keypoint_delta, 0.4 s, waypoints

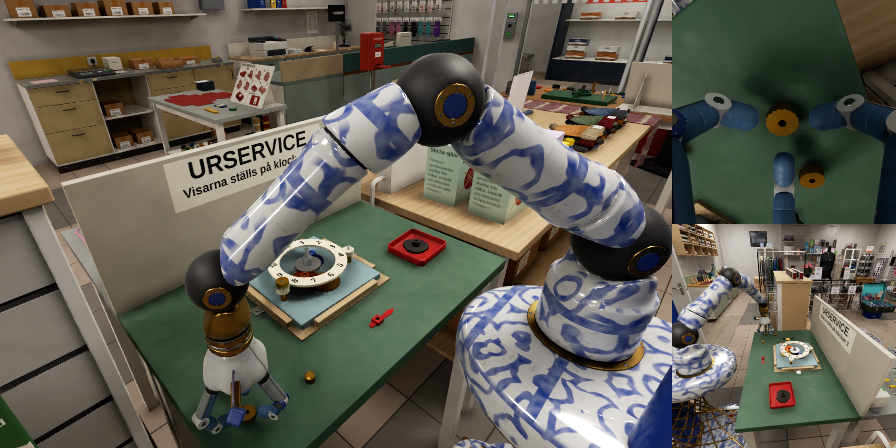R -152 530 362, -1 100 0, -96 -1 27, 43, tips 0 -29 133, 25 15 133, -26 15 133. Base. Camera 549, -1 49 87, 100 2 0

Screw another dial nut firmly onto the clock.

R501515501487500503515501495t500507500i493496500m507496500 B500500500
